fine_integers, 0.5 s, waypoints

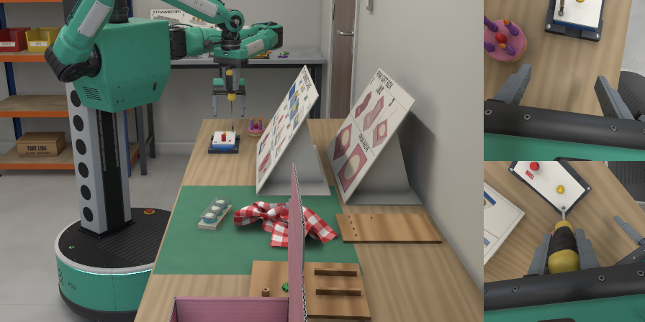R 523 54 186, 0 -1 -100, -100 3 0, 29. L 452 126 69, 29 -40 -87, -81 -59 0, 85. Base. Camera 1686 -1381 582, -58 74 -34, 79 61 -1
52257,5402,18644,21832,-22520,82,2887,45191,12560,6852,25222,-12750,6706,8451,0,0,0

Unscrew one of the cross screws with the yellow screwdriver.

52225,5357,17768,21846,-22504,82,87,45198,12561,6850,25220,-12748,6709,8451,-1,0,0
